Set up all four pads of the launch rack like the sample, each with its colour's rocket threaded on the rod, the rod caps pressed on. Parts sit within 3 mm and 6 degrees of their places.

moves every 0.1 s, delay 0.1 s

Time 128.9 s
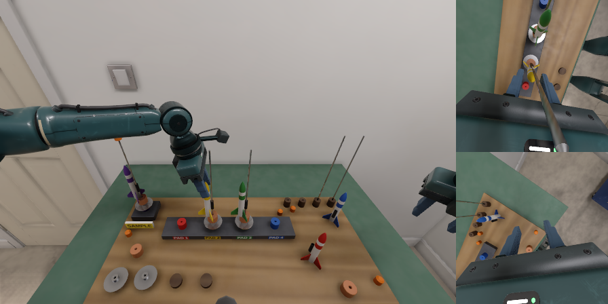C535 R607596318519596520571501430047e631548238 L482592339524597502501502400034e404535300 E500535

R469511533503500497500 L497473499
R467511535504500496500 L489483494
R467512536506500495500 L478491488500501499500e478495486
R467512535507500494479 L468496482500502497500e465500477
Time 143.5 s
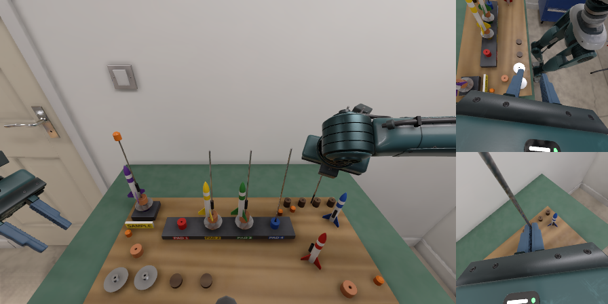C535 R554576340535570562587500450003e605525288 L417586297568571484476501403034e362547233 E500535

R453490477e459481525
R452492478e452471520
R451494479e445464513
R450496481500499500500e445473512
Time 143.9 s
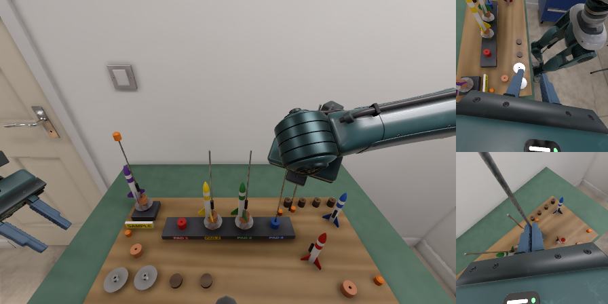C535 R533572330535570562587500450003e584513296 L417586297568571484476501403034e362547233 E500535

R449499484500495501500e449487511
R447503487500490501500
R446507492500483500500
R444510496500477500500
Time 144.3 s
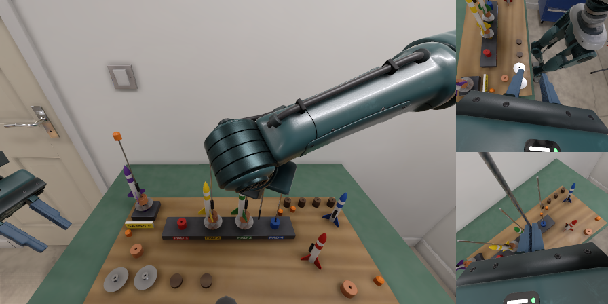C535 R510572323528570565592501460003e563510301 L417586297568571484476501403034e362547233 E500535

R445514501499474500500
R445518505499472501500
R448522511500471501500
R450525515501470501500
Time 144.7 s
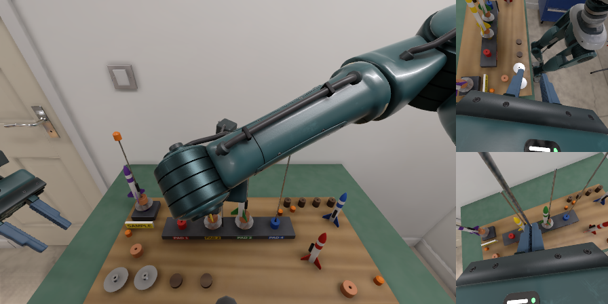C535 R486579324502571571600500497003e553516304 L417586297568571484476501403034e362547233 E500535

R453526521501470501500
R457526525500471500500
R462523526500476500500
R468519526500482501500
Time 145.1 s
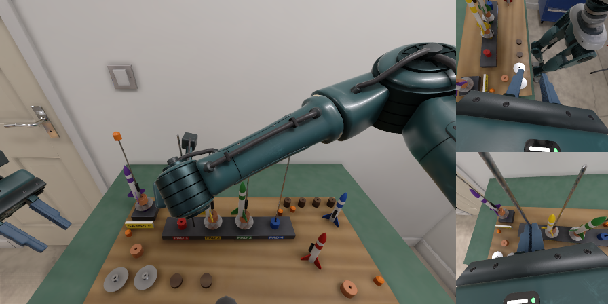C535 R467590333473571566592499538003e550525308 L417586297568571484476501403034e362547233 E500535

R478512521501489501500
R487506514501495500500
R495503507
R499501503
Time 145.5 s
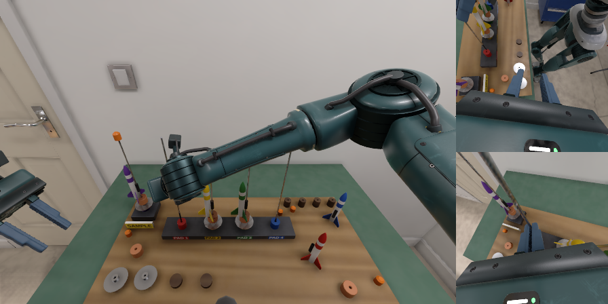C535 R458594340464570562586499551003e548529309 L417586297568571484476501403034e362547233 E500535

hold
hold
hold
hold
R501502500
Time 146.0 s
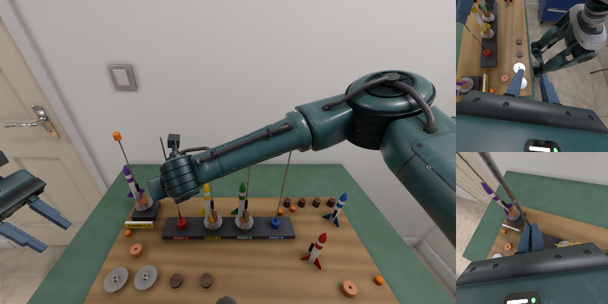C535 R458595341464570562586499551003e548529309 L417586297568571484476501403034e362547233 E500535

R501505500
R500506500
R500506500
R500505500
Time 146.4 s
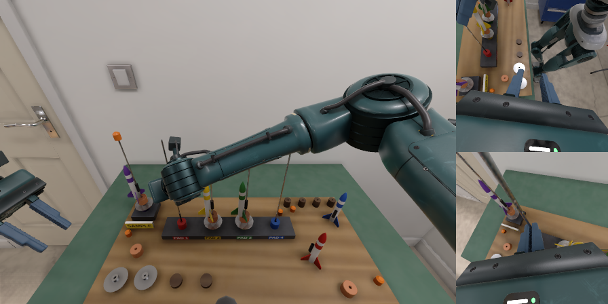C535 R458597341464570562586499551003e547531309 L417586297568571484476501403034e362547233 E500535

R500505500
hold
R500501500
hold
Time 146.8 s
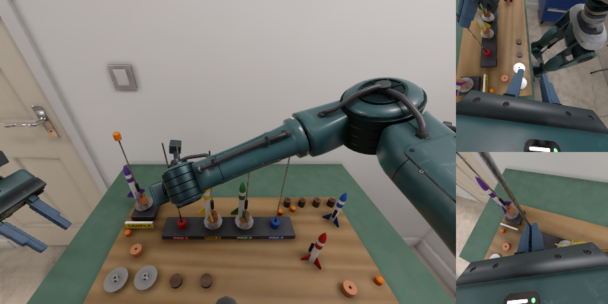C535 R458598341464570562586499551003e547531309 L417586297568571484476501403034e362547233 E500535

hold
R500505500
R500510500
R500512500
R500510500
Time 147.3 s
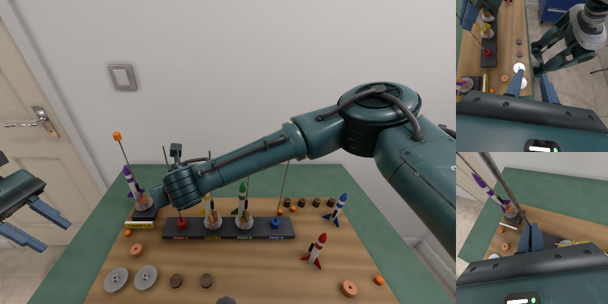C535 R458602341464570562586499551003e547534310 L417586297568571484476501403034e362547233 E500535

R500505500
hold
R500501500
hold
R500501500500500500523
hold
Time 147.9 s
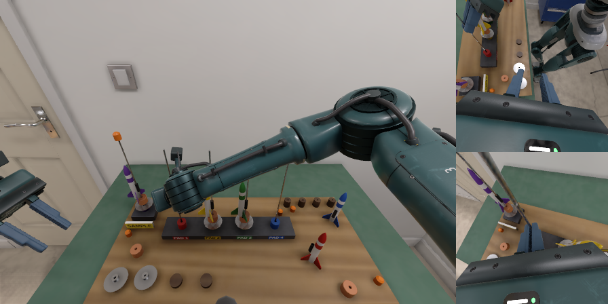C535 R458603341464570562586499551003e546534310 L417586297568571484476501403034e362547233 E500535

hold
hold
hold
hold
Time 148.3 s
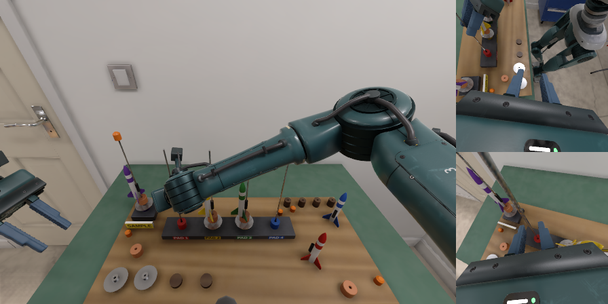C535 R458603341464570562586499551026e546535310 L417586297568571484476501403034e362547233 E500535

R500499500
R502495496
R505491492
R507488487500499500500
R506489484500498500500
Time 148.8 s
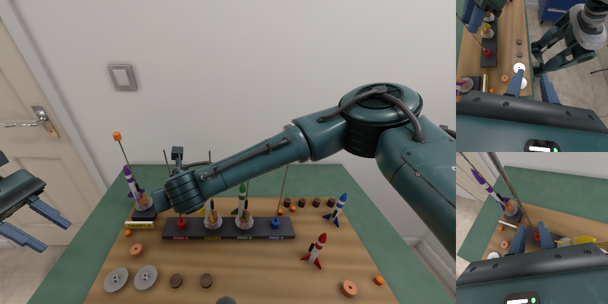C535 R460600337464570562586499551026e549532309 L417586297568571484476501403034e362547233 E500535

R502500481500493500500
R497512479500487500500
R494520476500484500500
R493524474500482500500
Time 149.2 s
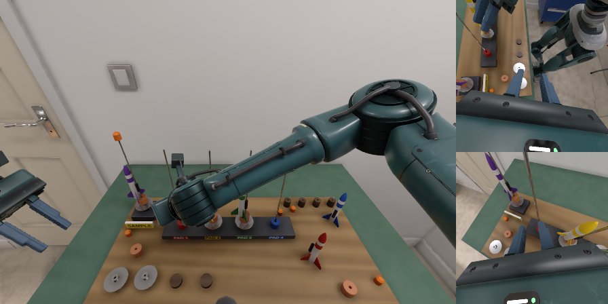C535 R459603328454570555576499564026e551533310 L417586297568571484476501403034e362547233 E500535

R492525474500481500500
R492526475499481500505
R491526476499482500500
R490525477500482500500
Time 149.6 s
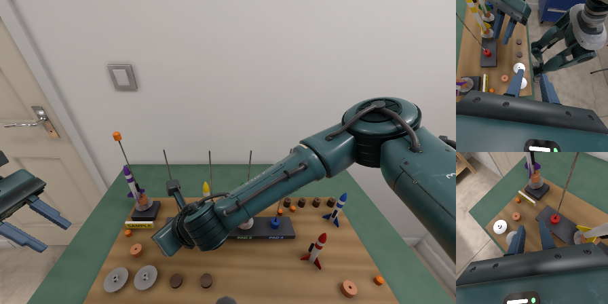C535 R455615318441570540556499583031e552540311 L417586297568571484476501403034e362547233 E500535

R489526477500481500500
R489525479500482500500
R487527478500484500500
R485528478500487500500
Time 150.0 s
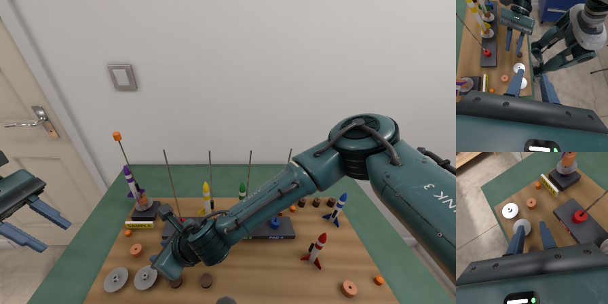C535 R450626308433571523532498595031e548547311 L417586297568571484476501403034e362547233 E500535

R488522482500493500500
R492514488500498500500
R497507494
hold
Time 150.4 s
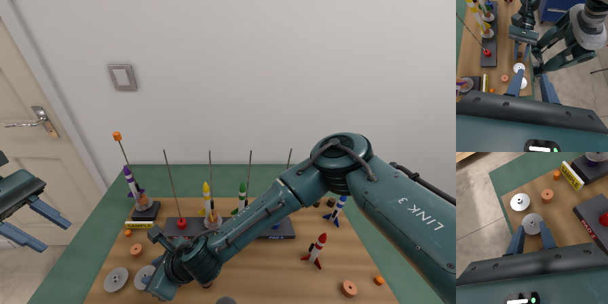C535 R447634302432571519525498597031e544554310 L417586297568571484476501403034e362547233 E500535

hold
hold
R496503501
R492508502
R488513503
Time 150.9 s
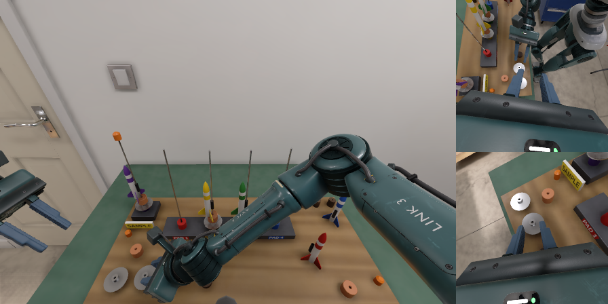C535 R446634302432571519525498597031e543555310 L417586297568571484476501403034e362547233 E500535

R486515504
R488512504
R491509502
R495505501
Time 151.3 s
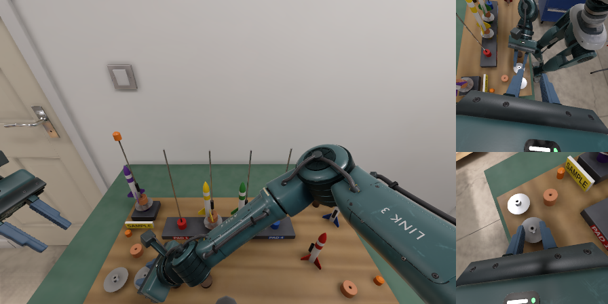C535 R440640304432571519525498597031e538559309 L417586297568571484476501403034e362547233 E500535

hold
hold
R500499500500499500469
R500500500
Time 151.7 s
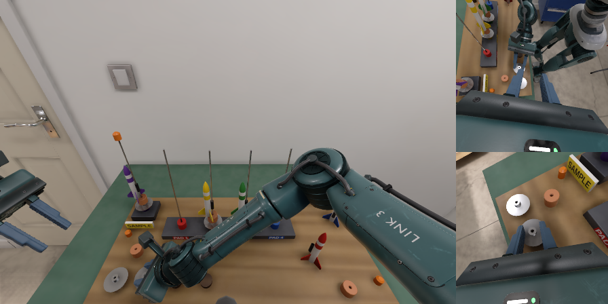C535 R440641304432571519525498597030e537559308 L417586297568571484476501403034e362547233 E500535

R500500500500500500500
hold
R500500500
hold
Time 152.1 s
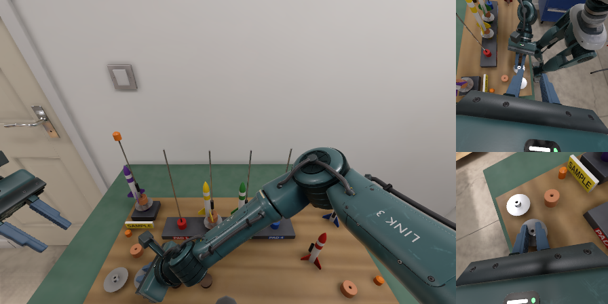C535 R440641304432571519525498597015e537559308 L417586297568571484476501403034e362547233 E500535

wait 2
R500493500
R501486501500501500500
R507480504500505500500
R515476507500510500500
